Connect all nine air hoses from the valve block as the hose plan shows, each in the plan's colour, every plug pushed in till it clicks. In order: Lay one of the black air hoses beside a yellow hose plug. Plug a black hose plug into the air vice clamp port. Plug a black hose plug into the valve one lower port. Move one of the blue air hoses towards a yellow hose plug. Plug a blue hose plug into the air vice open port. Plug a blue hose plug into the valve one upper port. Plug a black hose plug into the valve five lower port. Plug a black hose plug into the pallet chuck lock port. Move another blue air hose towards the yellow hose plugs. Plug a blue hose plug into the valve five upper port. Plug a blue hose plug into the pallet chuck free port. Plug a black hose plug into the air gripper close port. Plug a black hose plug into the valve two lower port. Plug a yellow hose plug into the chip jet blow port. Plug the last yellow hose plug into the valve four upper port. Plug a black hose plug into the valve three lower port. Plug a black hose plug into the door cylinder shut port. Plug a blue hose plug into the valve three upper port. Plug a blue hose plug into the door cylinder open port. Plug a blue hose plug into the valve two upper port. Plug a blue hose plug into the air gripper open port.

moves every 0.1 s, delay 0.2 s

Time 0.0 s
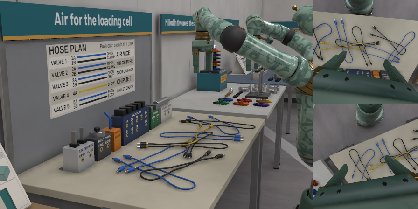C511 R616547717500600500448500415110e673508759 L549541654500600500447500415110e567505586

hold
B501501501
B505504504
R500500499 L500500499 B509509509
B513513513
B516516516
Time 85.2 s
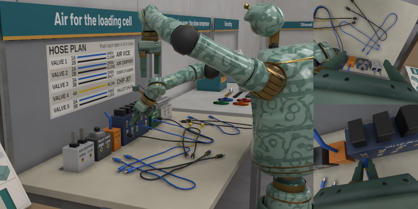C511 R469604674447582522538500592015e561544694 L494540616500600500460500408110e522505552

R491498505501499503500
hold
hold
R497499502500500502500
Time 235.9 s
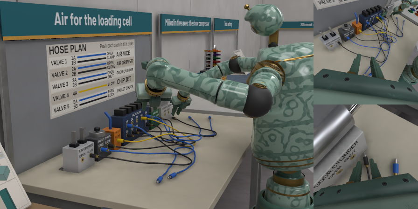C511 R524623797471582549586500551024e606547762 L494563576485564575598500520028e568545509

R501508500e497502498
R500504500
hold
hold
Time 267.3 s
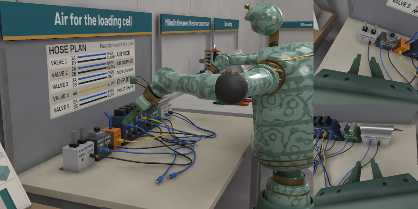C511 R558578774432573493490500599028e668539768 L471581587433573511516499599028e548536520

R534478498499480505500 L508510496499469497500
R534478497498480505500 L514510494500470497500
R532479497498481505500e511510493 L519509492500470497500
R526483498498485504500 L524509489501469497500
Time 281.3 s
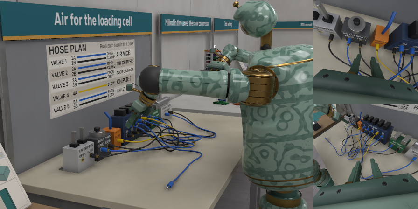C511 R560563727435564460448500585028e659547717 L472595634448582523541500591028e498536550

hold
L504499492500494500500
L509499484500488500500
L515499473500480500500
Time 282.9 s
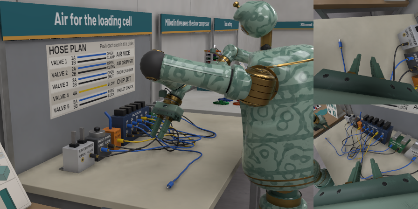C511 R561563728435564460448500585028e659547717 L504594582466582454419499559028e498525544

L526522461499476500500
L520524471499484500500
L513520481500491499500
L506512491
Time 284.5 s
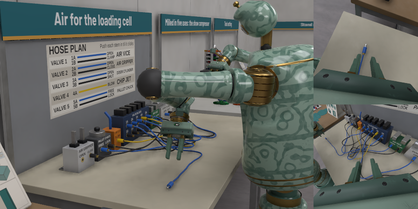C511 R561563728435564460448500585028e659546717 L513609564482582446405500532028e497539530

L497529481500503501500
L498522490
L499515497
L500511499500500500500
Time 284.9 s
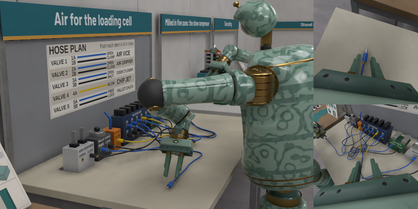C511 R561563727435564460448500585028e659546717 L512622555479582447407500537028e498545524

L500508500
L501504500
hold
hold
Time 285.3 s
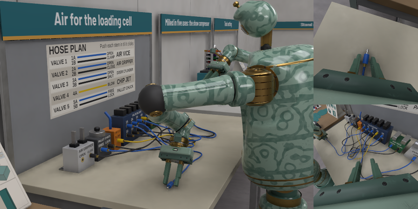C511 R561563727435564460448500585028e659546717 L511626555479582447407500537028e498548525

L500498500500500500491
L500496501500501500486
L501496501
hold
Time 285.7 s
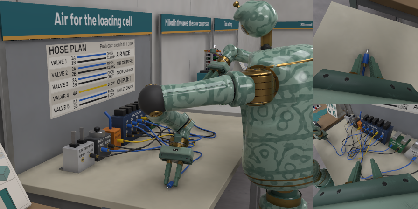C511 R560563727435564460448500585028e659546717 L511626555478582447407500538015e498547525

L500500500
L500502500
L500503500
L501503500
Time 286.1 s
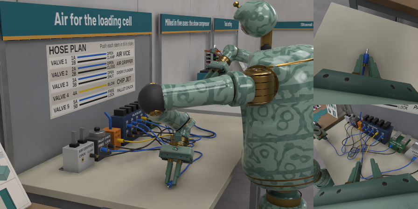C511 R561563727435564460448500585028e659546717 L511626555478582447407500538015e498547525

hold
hold
L500501500500500499492
L500501500500500499492
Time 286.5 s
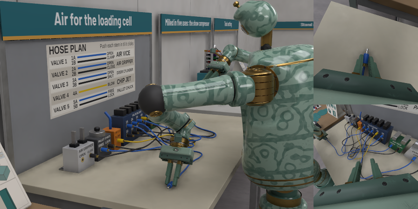C511 R561563727435564460448500585028e659546717 L512626555478582447407500538015e498548526

L500501500501500500492
hold
L500500500
L497492501500503500500
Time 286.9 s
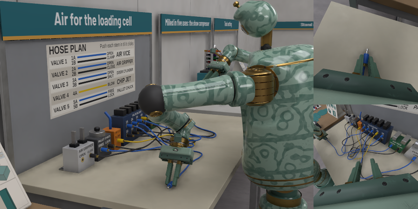C511 R561563727435564460448500585028e659546717 L512626555478582447407500538014e498548526

L494480502500505500500
L491466504500508500500
L488455505500511500500
L485450507500513500500
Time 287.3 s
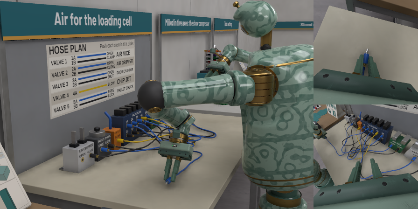C511 R560563727435564460448500585028e659546717 L509619556474582449410500544014e498541525

L482450508500515500500
L478458510499517500500
L474469512499519501500
L471480514500520501500
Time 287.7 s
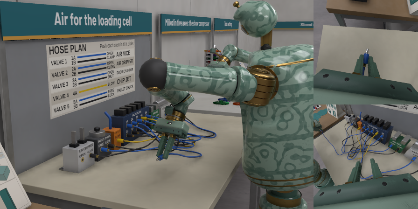C511 R561563727435564460448500585028e659546717 L500597560463582457424500565014e500525521

L470487514500520500500
L469493514500519500500
L469497515500519501500
L469499515501520501500
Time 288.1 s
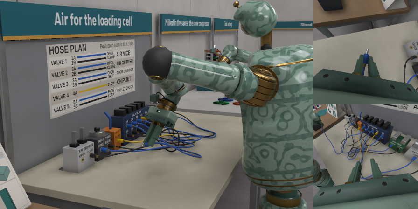C511 R561563727435564460448500585028e659546717 L489593565453582467443501582014e502519518

L469500515501520501500
L470500515501520501500e503502492
L470500516500520500500
L470499516500519500500
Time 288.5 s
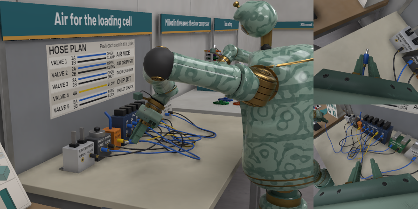C511 R561563727435564460448500585028e659547717 L474593572445582484472500596014e503520514

L470500515501519500500
L471502515501520500500
L470505515501520501500
L470510516501520501500
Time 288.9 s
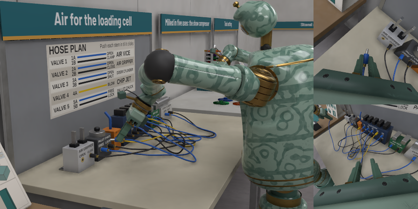C511 R561563727435564460448500585028e659547717 L463593578443582497496501600014e503523512

L470516516501519500500
L471528515501518500500e495519506
L473538514501516500500
L478539511500513500500
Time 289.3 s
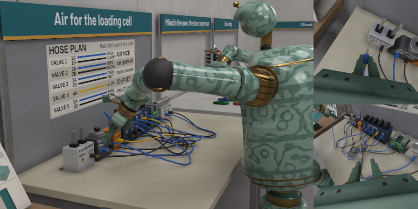C511 R561563727435564460448500585028e659546717 L450600584444582513524500597014e501529512

L484534508500509500500
L489527506501506501500
L492520505501504501500
L496511503501503500500
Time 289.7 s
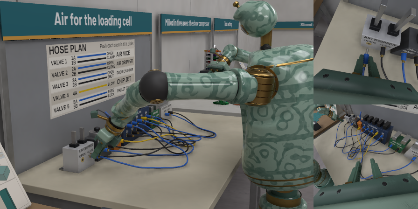C511 R560563727435564460448500585028e659546717 L441615588447582522538500592014e499538517

hold
hold
hold
hold
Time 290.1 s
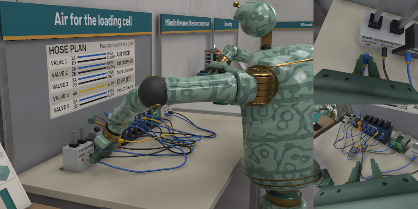C511 R561563727435564460448500585028e659546717 L441617589447582524540500592014e499540518

L497500501
L493500503500499501500
L492500504
L493499503
L494499503
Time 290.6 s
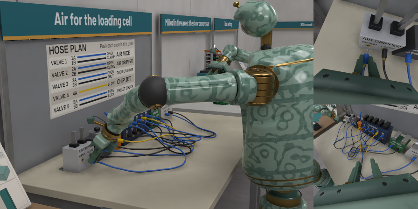C511 R561563727435564460448500585028e659546717 L439617590447581523539500592014e499541520

L495499503
L495499503
L495499502
hold
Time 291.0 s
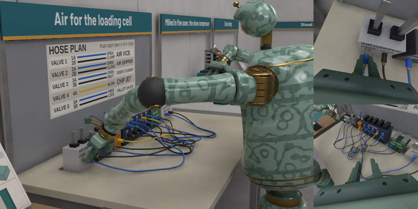C511 R561563727435564460448500585028e659546717 L436617591447582523539500592014e498541522

hold
hold
L495499502
L492499503
L491499504501500501500
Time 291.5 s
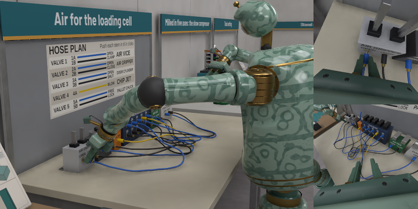C511 R561563727435564460448500585028e659546717 L436617591447582523539500592014e498542522

L490499504501500502500
L489499505
L488499505e499499507
hold
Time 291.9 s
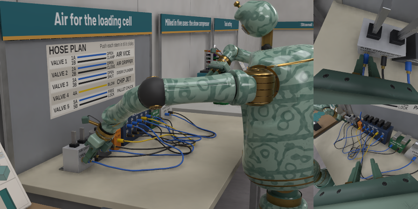C511 R561563727435564460448500585028e659546717 L433617592447582523539500592014e498542524

hold
hold
L495499502
L497499501501500503514
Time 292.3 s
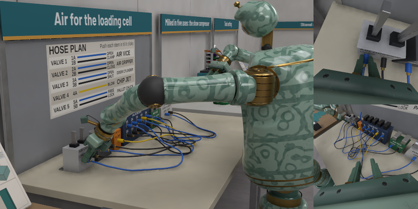C511 R561563727435564460448500585028e659547717 L433617592447582523539500592014e498541525

L498499501
hold
hold
L500498499
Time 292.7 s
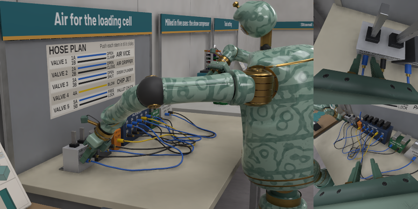C511 R561563728435564460448500585028e659547717 L432617593446581523539500592028e497542524

L501494499
L503488499
L509484496
L515481493
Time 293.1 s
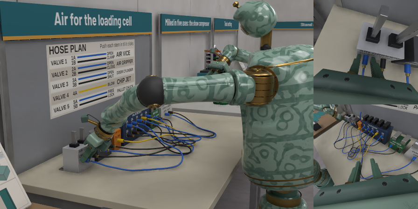C511 R560563728435564460448500585028e659547717 L433615592445580523539500592028e498540523

L523474489
L530467485500501500500
L534463478500504500500e514477462
L532463473501507501500e520480454
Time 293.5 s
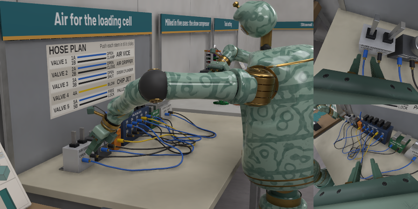C511 R560563728435564460448500585028e659547717 L442604588445580524540500592028e500533514

L528465467502512502500e527488446
L524470462502516502500
L519474461502519503500
L516477461503520503500
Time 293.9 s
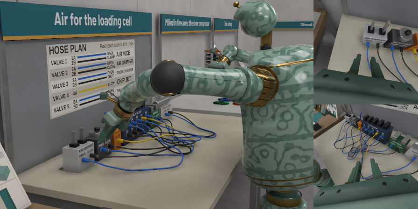C511 R561563727435564460448500585028e659546717 L455588573448577536557500582028e512528492

L515478461503520503500
L515477461503519503500
L515477461504519503500
L515478461504520502500
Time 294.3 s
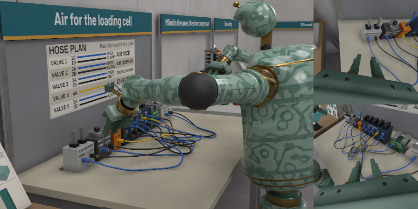C511 R561563727435564460448500585028e659546717 L461580559455574551575500566028e530535473

L516478461504520502500
L516478461505520502500
L516479461505520502500
L515479463504519501500
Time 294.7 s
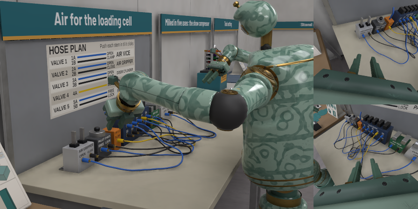C511 R561563727435564460448500585028e659546717 L468571543469569566590500543028e544544465

L512483471503515500500
L509488480503511500500
L505494489502506500500
hold
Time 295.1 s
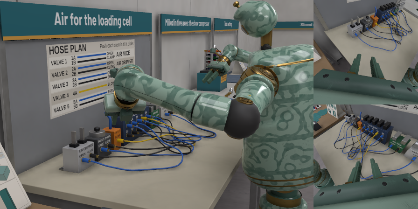C511 R561563727435564460448500585028e659546717 L474564531483564575598500522028e548547464

hold
hold
hold
hold
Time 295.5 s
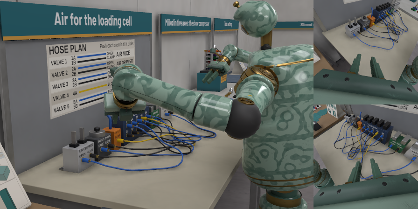C511 R561563727435564460448500585028e659546717 L474563530485564575598500520028e548547464

hold
hold
hold
hold
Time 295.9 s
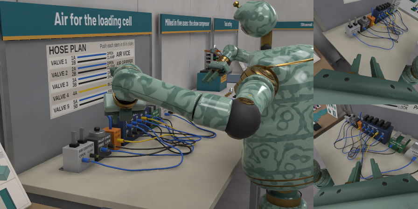C511 R561563727435564460448500585028e659546717 L474563530485564575598500520028e548547464

hold
hold
hold
hold
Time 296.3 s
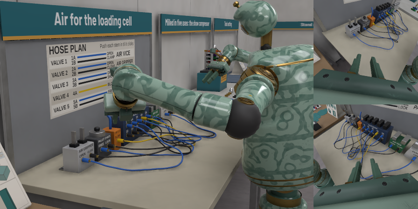C511 R561563727435564460448500585028e659546717 L474563530485564575598500520028e548547464

done
